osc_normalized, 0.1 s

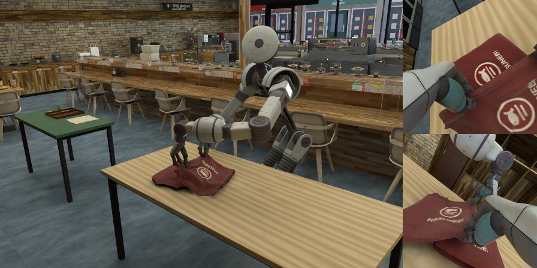R 575 135 116, 25 25 -94, 67 65 35, 0, tips 20 45 154, 31 62 155, 6 63 154. L 741 274 110, -28 27 -92, -64 66 39, 2, tips 22 -44 154, 29 -67 155, 5 -65 155. Base. Camera 1092 2137 909, -23 -92 -30, -97 25 -4

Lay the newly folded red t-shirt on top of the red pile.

[0.029, -0.027, -0.002, 0.000, 0.000, 0.000, 1.00, 0.000, 0.000, 0.000, 0.000, 0.000, 0.000, 0.000, 0.000, 0.000, 0.030, -0.028, -0.004, 0.009, 0.001, -0.007, 1.00, 0.000, 0.000, 0.000, 0.000, 0.000, 0.000, 0.000, 0.000, 0.000, 0.000, 0.000, 0.000]
